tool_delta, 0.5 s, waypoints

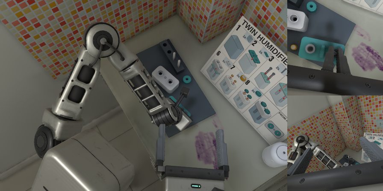R 67 564 119, 5 10 99, 98 17 -7, 110. L 91 976 285, 34 89 31, 67 0 -74, 8. Base. Camera 1108, -5 94 34, 100 5 0

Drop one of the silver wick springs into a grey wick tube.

R500500500 L500500500500500500512 B500500500
